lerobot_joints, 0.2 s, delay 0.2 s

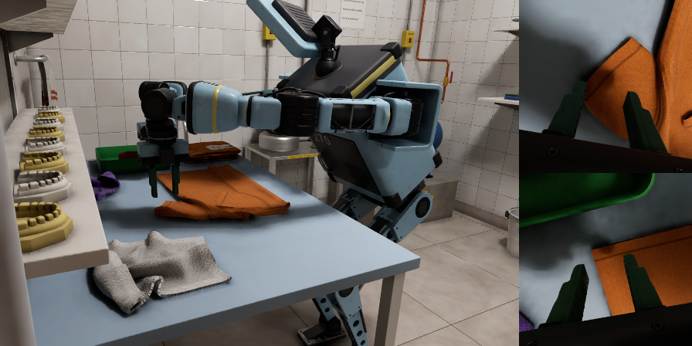R joints 114 24 -63 71 73 -107 -47, 636 -184 811, -2 0 -100, -100 1 2, 38. L joints 129 6 -90 41 -88 92 -55, 691 107 813, -1 0 -100, -100 0 1, 40. Torso joints 256. Base. Camera 906 1009 1129, -45 -85 -28, -89 46 3
{"right_j1.pos": 114.2, "right_j2.pos": 23.8, "right_j3.pos": -63.3, "right_j4.pos": 71.1, "right_j5.pos": 72.6, "right_j6.pos": -107.3, "right_j7.pos": -47.2, "right_grip.pos": 35, "left_j1.pos": 129.0, "left_j2.pos": 6.0, "left_j3.pos": -90.5, "left_j4.pos": 40.8, "left_j5.pos": -87.9, "left_j6.pos": 92.3, "left_j7.pos": -55.4, "left_grip.pos": 37, "t1.pos": 256.3, "forward.pos": 0.0, "left.pos": 0.0, "turn_left.pos": 0.0}

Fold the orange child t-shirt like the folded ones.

{"right_j1.pos": 115.3, "right_j2.pos": 23.5, "right_j3.pos": -66.1, "right_j4.pos": 68.7, "right_j5.pos": 74.2, "right_j6.pos": -104.6, "right_j7.pos": -48.3, "right_grip.pos": 32, "left_j1.pos": 128.2, "left_j2.pos": 1.4, "left_j3.pos": -90.8, "left_j4.pos": 29.8, "left_j5.pos": -88.3, "left_j6.pos": 91.4, "left_j7.pos": -61.9, "left_grip.pos": 34, "t1.pos": 256.5, "forward.pos": 0.0, "left.pos": 0.1, "turn_left.pos": 0.0}
